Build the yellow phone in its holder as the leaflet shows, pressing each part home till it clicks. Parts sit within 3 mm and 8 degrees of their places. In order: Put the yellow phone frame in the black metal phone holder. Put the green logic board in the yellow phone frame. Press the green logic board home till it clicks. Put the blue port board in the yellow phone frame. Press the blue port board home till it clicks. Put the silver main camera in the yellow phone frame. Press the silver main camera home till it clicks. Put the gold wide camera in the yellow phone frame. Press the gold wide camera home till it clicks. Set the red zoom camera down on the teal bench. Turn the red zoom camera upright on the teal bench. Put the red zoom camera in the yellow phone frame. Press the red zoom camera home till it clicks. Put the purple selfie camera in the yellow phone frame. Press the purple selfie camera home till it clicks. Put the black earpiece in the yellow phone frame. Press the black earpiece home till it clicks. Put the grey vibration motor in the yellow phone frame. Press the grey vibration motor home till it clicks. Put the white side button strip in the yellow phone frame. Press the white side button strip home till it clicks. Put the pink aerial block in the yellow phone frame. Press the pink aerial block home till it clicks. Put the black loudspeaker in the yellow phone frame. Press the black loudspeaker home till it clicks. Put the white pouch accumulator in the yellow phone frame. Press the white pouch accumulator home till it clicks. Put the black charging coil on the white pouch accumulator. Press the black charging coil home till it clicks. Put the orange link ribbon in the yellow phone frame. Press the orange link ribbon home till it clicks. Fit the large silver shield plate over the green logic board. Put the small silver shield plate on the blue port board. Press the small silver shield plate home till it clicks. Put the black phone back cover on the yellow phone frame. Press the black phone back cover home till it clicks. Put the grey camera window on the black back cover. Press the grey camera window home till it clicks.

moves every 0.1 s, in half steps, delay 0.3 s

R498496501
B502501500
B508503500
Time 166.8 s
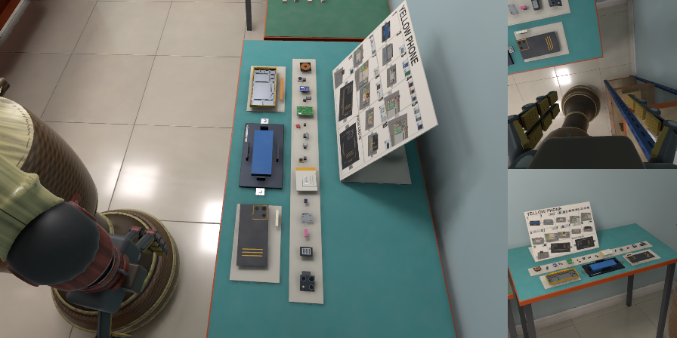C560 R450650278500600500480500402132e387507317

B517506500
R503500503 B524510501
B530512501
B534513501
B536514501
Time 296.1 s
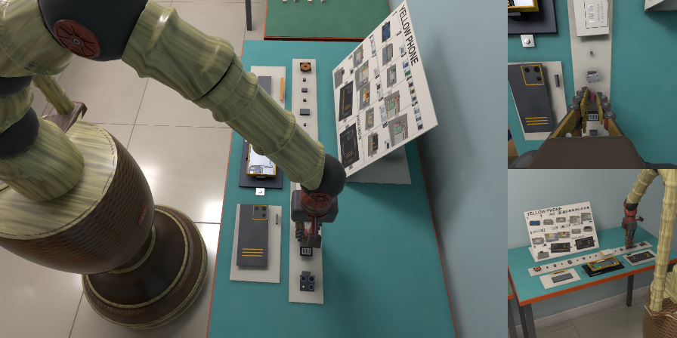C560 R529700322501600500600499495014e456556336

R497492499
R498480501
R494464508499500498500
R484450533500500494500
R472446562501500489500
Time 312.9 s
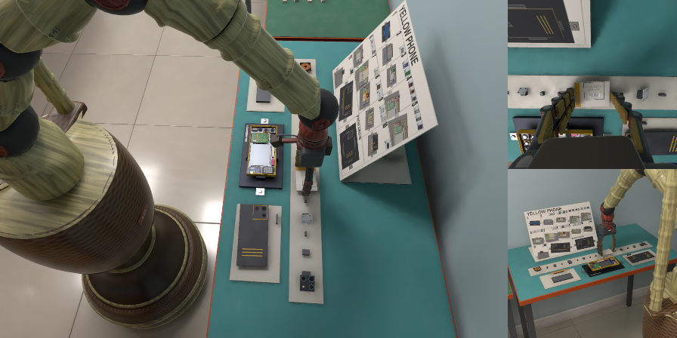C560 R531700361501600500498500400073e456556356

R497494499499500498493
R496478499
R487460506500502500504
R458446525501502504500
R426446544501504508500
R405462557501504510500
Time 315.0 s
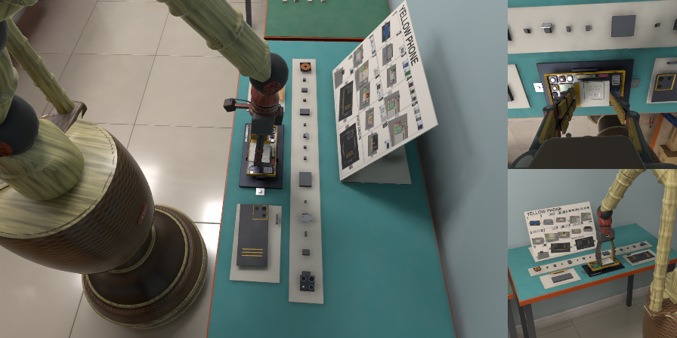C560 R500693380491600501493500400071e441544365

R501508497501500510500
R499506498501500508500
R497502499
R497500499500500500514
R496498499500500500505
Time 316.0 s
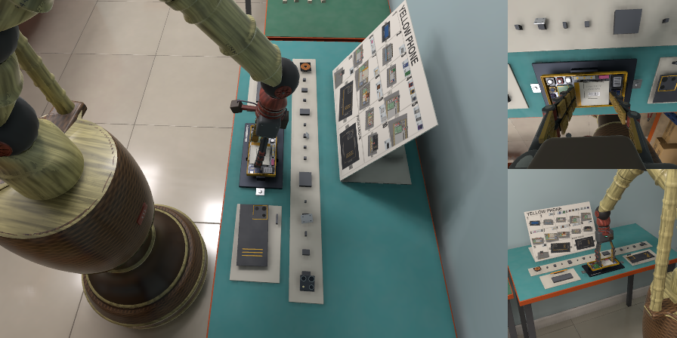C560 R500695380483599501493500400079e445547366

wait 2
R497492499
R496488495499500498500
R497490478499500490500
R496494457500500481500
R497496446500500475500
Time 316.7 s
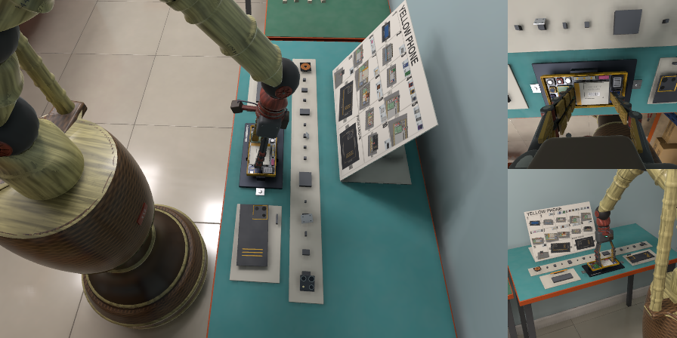C560 R500695380483599501493500400076e445547366

R496496451499500477500
R496502470497500486500
R501506489
R500510500
R500510500
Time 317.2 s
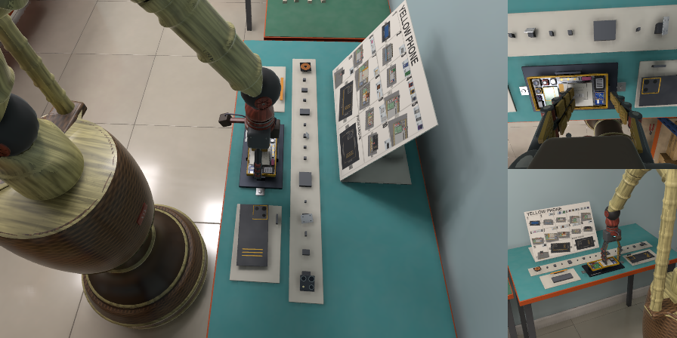C560 R500695370499600501493501400076e438542360

hold
R497504497e513500502
R497494497e508498504
R497486499e499494504
R497486499e499496503
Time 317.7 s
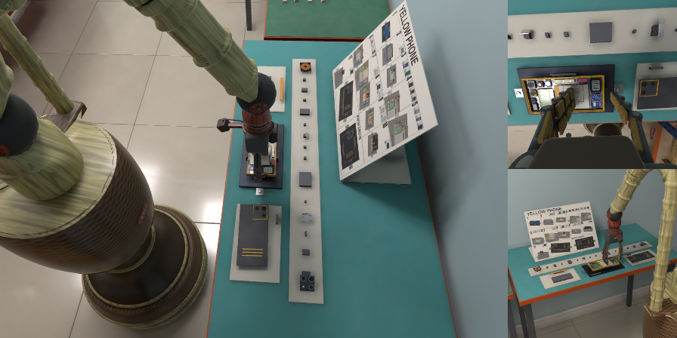C560 R500696369501600500493501400077e439543360

R496490499e501502502
Re505504503
hold
R500494500
R503482509
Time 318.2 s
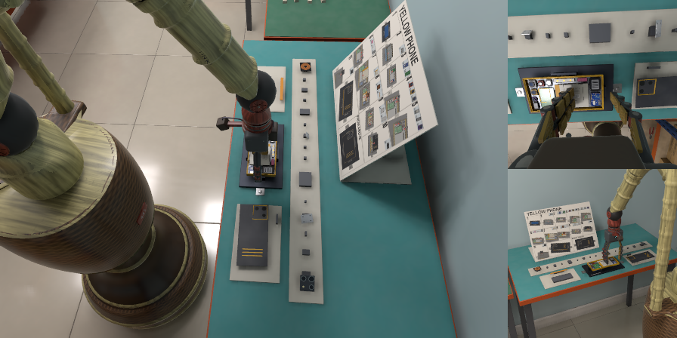C560 R500695369501600500493500400076e438541360

R509470527500500500473
R522468560500498500500
R535478592
R544488612500498500500
R545496616502498499500
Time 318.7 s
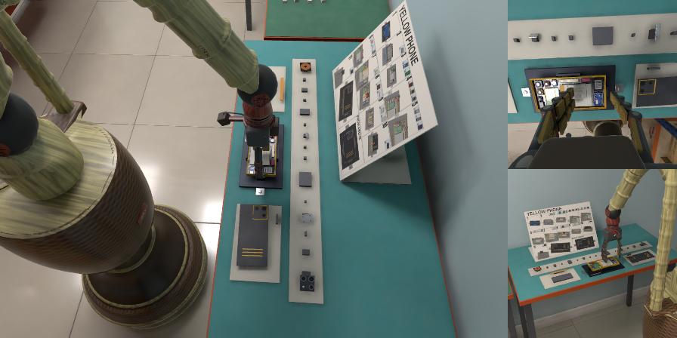C560 R501691373501600500493500400076e437540363

R545496616
R547496615502498499500
R545496616502496499500
R545496616
R545496616504498499500
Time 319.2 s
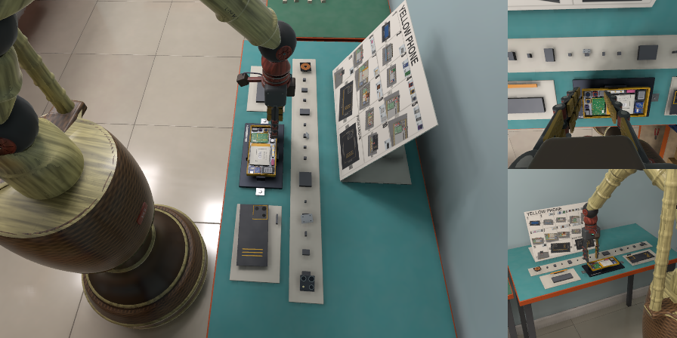C560 R512689401501600499495499400049e442546376

R547496615504498499500
R547498615502498499500
R547498615502498499500
R545500614
R543504610503496497500
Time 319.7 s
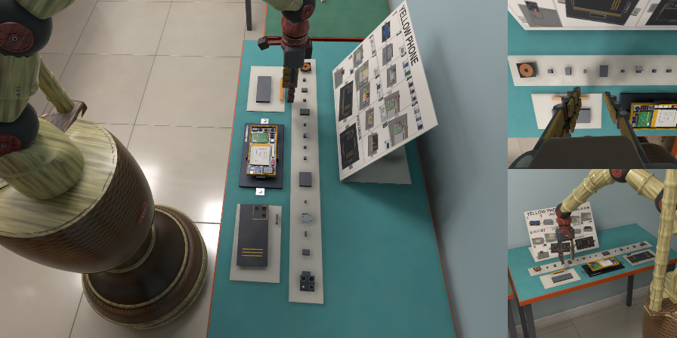C560 R525688433500600499497499400049e450558392

R536512595
R529520573
R518524542
R508524518502500499500
R501514504
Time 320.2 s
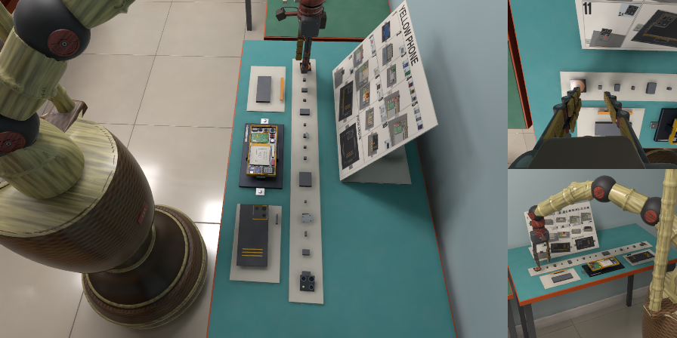C560 R538691465500600499500499400049e458583410

R497508499
R497502499
R497502499
hold
hold
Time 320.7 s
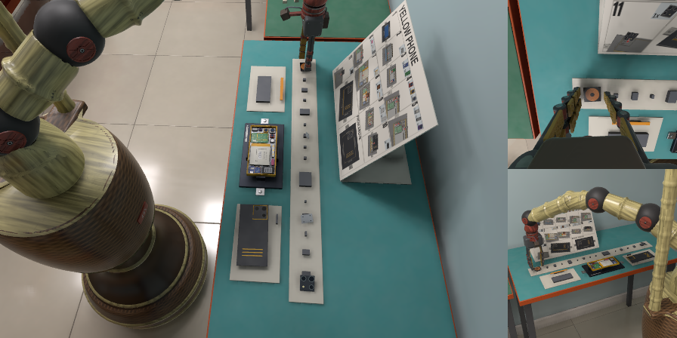C560 R540696469500600500500500400049e460589412

R497496497
hold
hold
hold
R497502499
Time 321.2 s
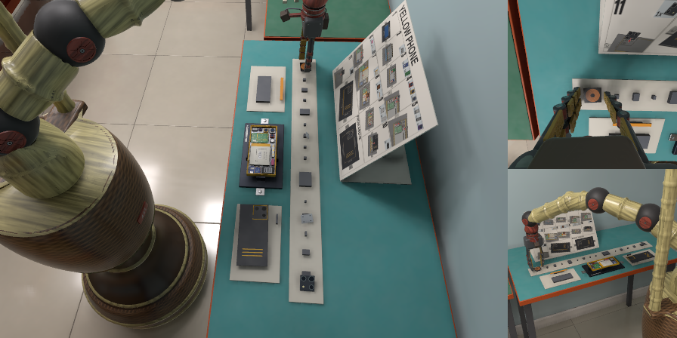C560 R540697469500600500500500400049e460589412

R495510497
R495510497
R497504499500500500485
R497498499
hold
hold
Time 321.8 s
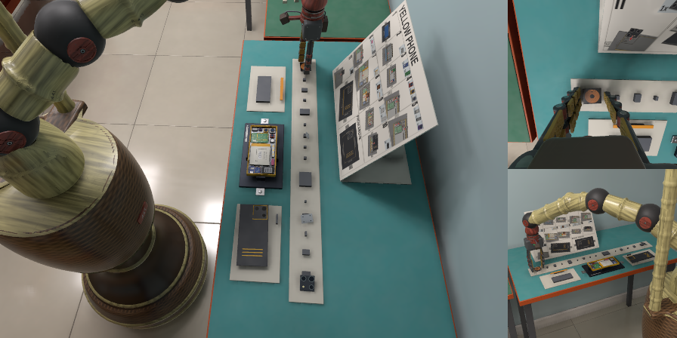C560 R540699469500600500500500400049e460590412

hold
hold
R497494497
R496478495501500497493
R494460489501500497504
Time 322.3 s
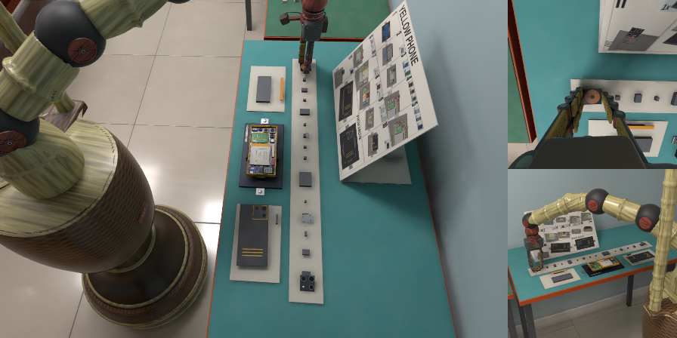C560 R540699469500600500500500400039e460590412

R483444461500500500500
R468446429
R457460405500502500500
R453480391
R452494389499502503500
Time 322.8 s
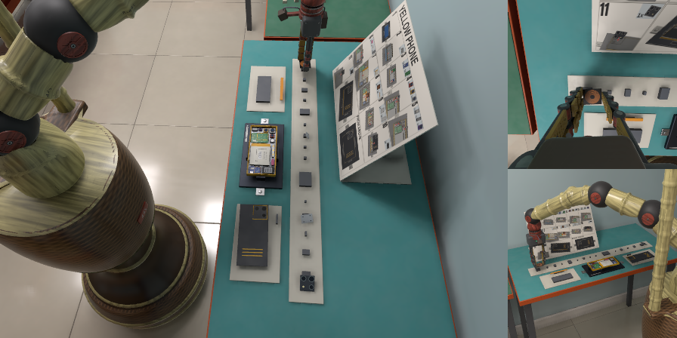C560 R537691462501600500500500400039e456577407

R452498389499504503500
R452498389
R450496388498502501500
R450494388
R450496388498502501500
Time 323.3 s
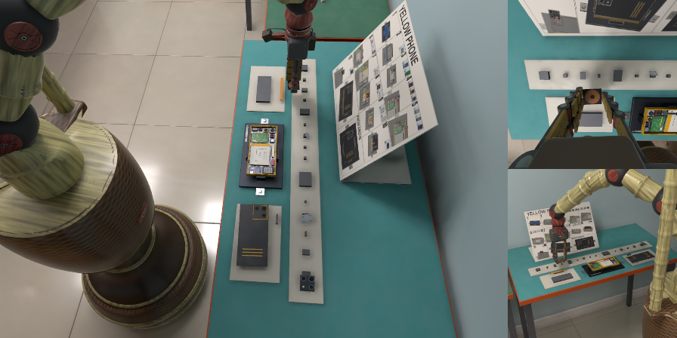C560 R526689435502600501497501400039e450560394

R452498389499504503500
R452498389
R453498391498502501500
R454498395
R461502410498502501500
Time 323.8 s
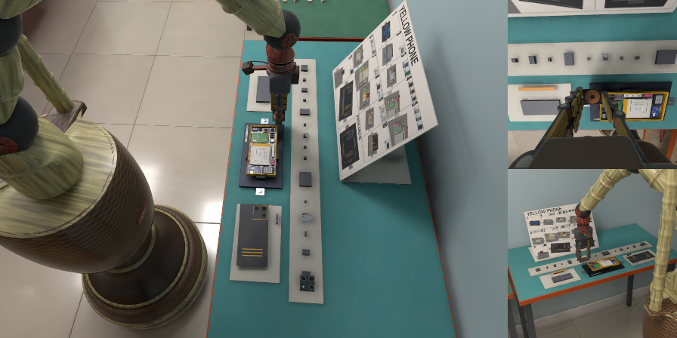C560 R513689405501600501495501400039e443548379

R467506427
R479510450498502501500
R489510472
R494510487
R496508495
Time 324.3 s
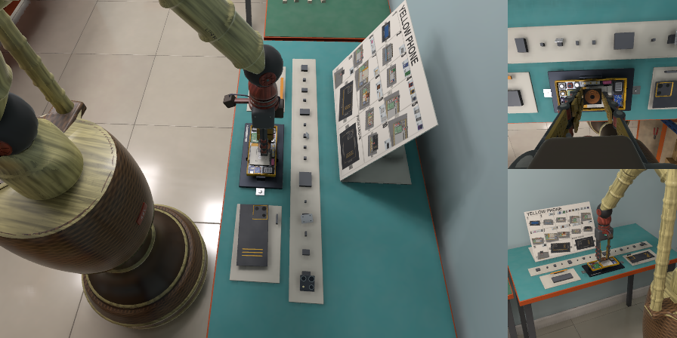C560 R503690381501600501494501400039e437541366

R497504499
R497500499
hold
hold
hold
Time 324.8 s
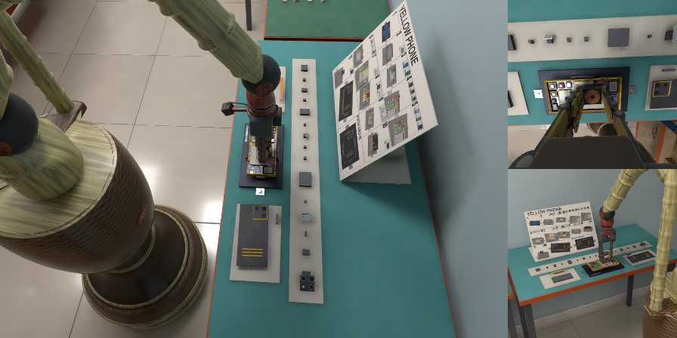C560 R502693379501600500493500400039e438542365

R498502501
R498508501498500501500
R497508499
R499502498500500500515
R497498499500500500505
R497498499
R497498499
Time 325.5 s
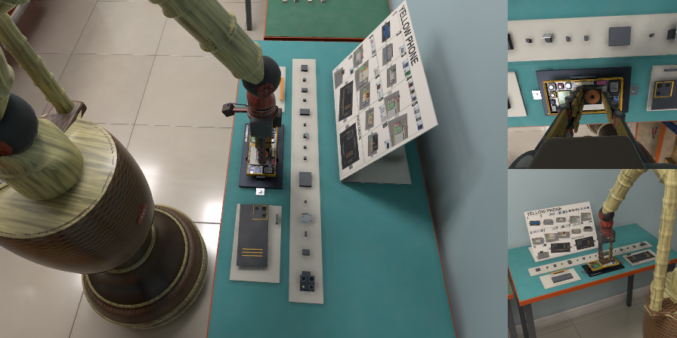C560 R503695379501600499493499400039e439544365

hold
hold
hold
R497494499
R497490503
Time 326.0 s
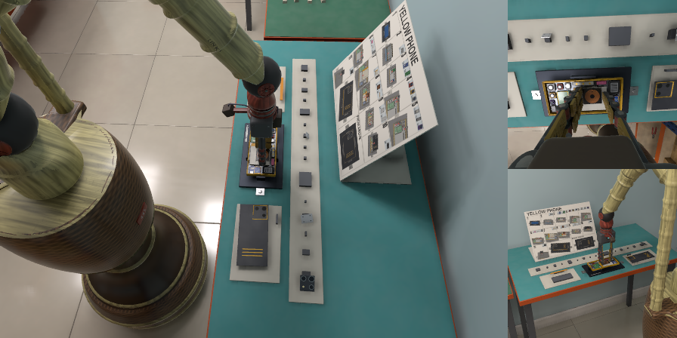C560 R503695379501600499493499400044e439544365

R498490526502500499500
R497492547
R496498537
hold
R497504497
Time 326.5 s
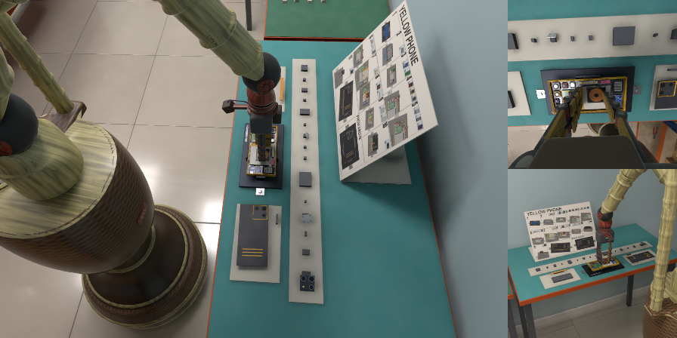C560 R503694383501600500493500400044e439543366

R499504496
R497504499
hold
R497494499
R497486499
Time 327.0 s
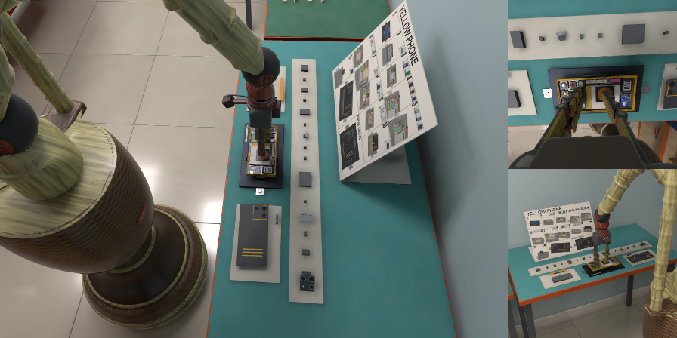C560 R502695386501600500493500400044e439544369

R497486499
R497490499
hold
R499496498499500498500
hold
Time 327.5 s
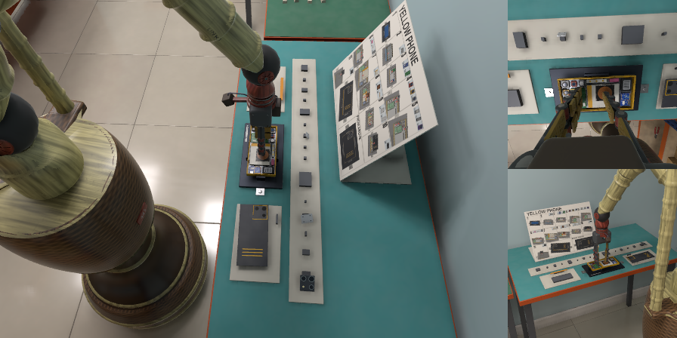C560 R502693386501600500493500400044e438543369

hold
R501484508500508500500
R504472524500520500474
R515472556500544500500
R524482585500568500500
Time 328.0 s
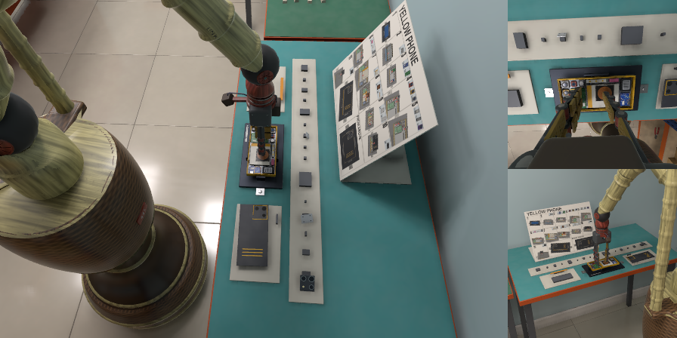C560 R502693386501600500492500400044e438543369

R531492604502584499500
R531496610502590499500
R530496608502590499500
R530496608502590499500
R529500606504588499500
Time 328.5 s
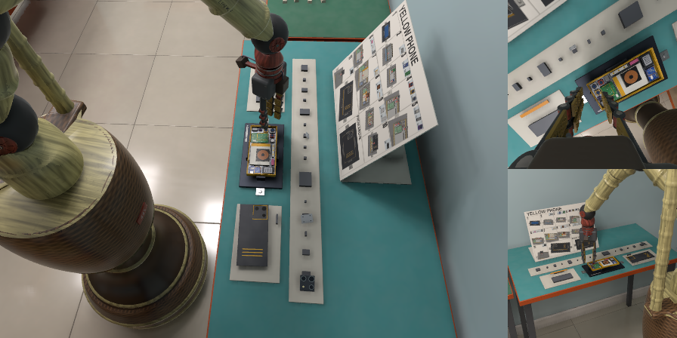C560 R508689407501600499441499419036e439545377

R528504602503584497500
R522514583501570497500
R517522562502552499500
R509526533502532499500
R502522512502514499500
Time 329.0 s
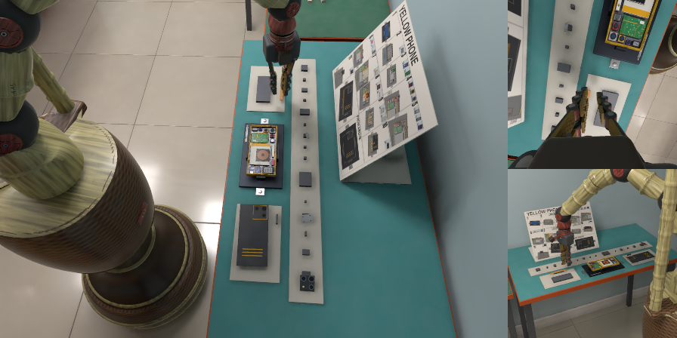C560 R517691437500600499400500492018e446557395

R498514501
R497506499
R497502499501500497500
R497502499
hold
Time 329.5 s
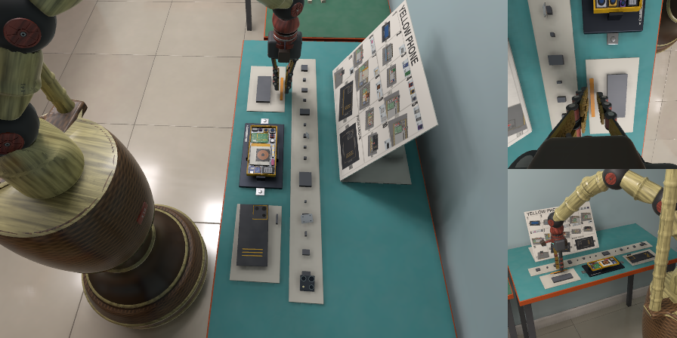C560 R518696442500600499400500507018e448562398

hold
hold
R499504498
R497514499
R497514497
R497508499500500500489
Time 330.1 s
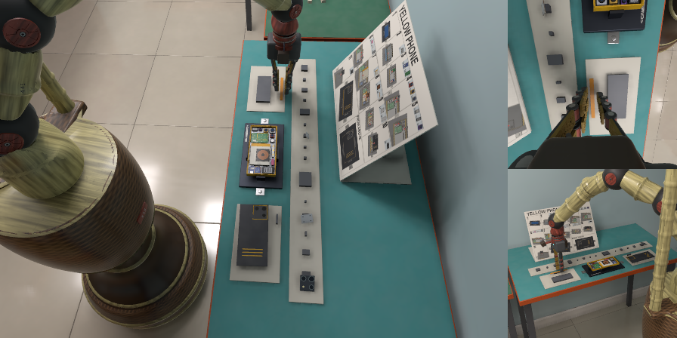C560 R518697442500600499400500507018e448563398

hold
hold
R497496497
hold
hold
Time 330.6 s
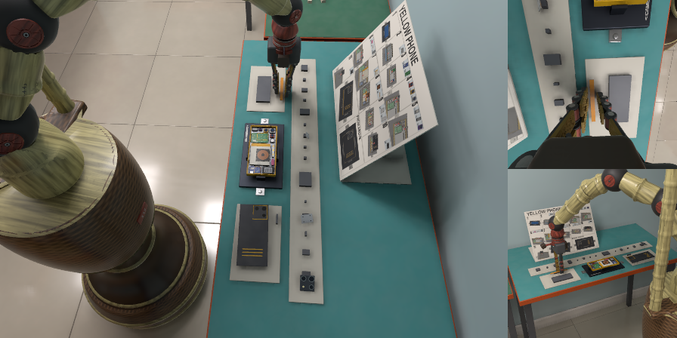C560 R518700442500600499400500507018e450565399

R497496499502500499497
Re513504508
R497494499500500500500
R497480499
R496462493
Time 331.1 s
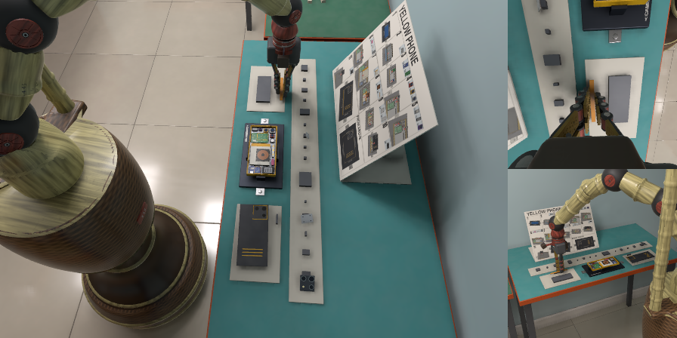C560 R518700442500600500400500507008e450564399

R487446467498500501500
R476442434497500503500
R467456408497500505500
R462478394497500505500
R461494389496500506500
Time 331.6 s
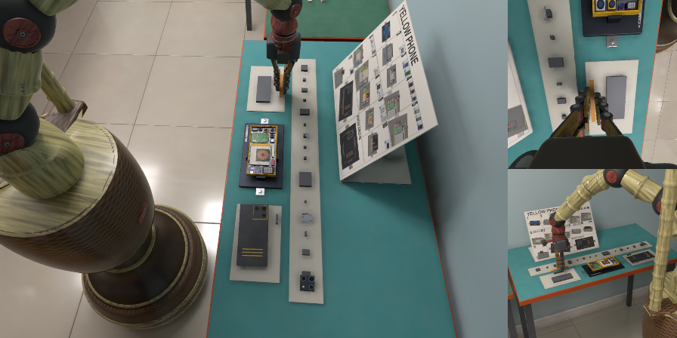C560 R517694439500600499400500507008e447559396

R459496389494500506500
R459496389494500508500
R459496389
R461498391496500506500
R462500394494500506500
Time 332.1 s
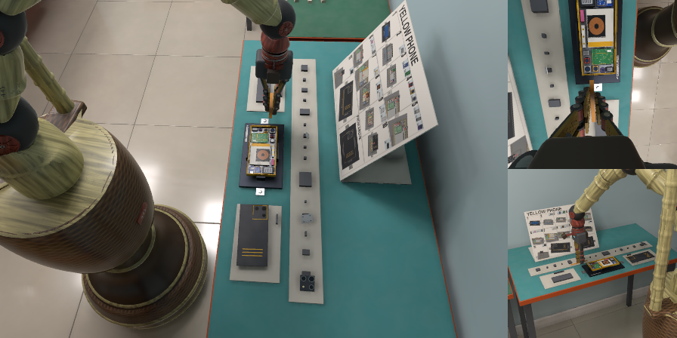C560 R508689412496600497400496507008e442548382

R468502410494500506500
R474504429
R482506453497500503500
R489510472
R494510487
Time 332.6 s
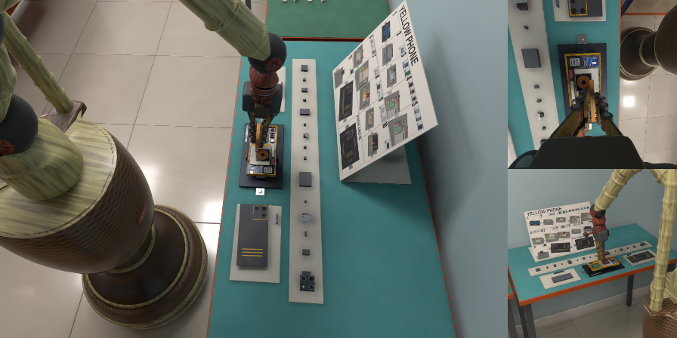C560 R498690383491599494401491507008e438542368

R496506495
R497502499
R497502499
hold
hold
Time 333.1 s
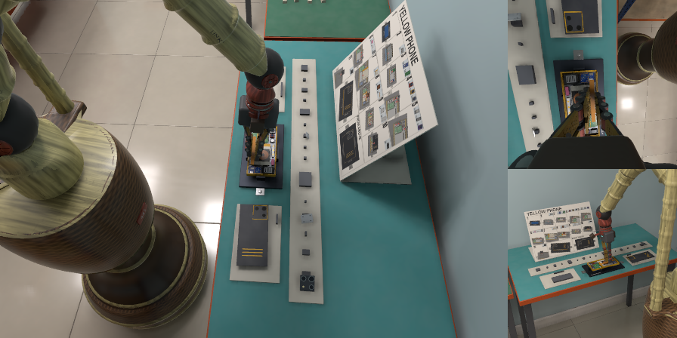C560 R496692377489599493401490507008e439543367

hold
R497500499497500492500
R496504499497498484500
R494504500497498484500
R496500499499500490500
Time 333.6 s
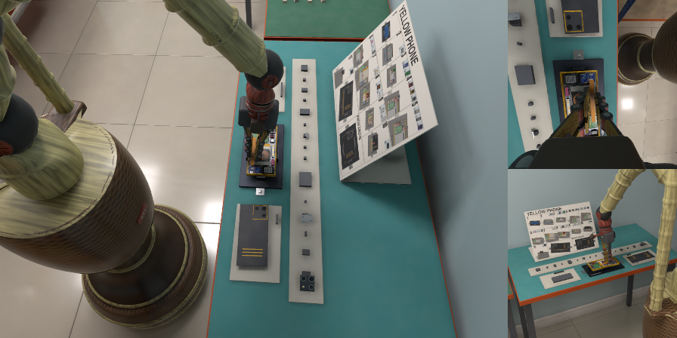C560 R496693377490599492401491507008e439543367

R497500499498500494500
R499500498499500498505
hold
R497498499
hold
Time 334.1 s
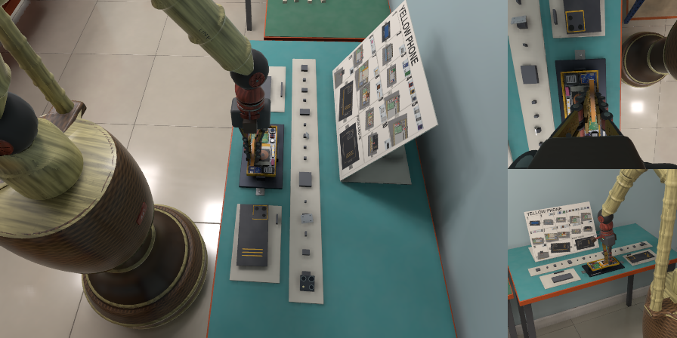C560 R496695378500599490400501507008e436542368

hold
hold
hold
R497496499
R496494501502500499500
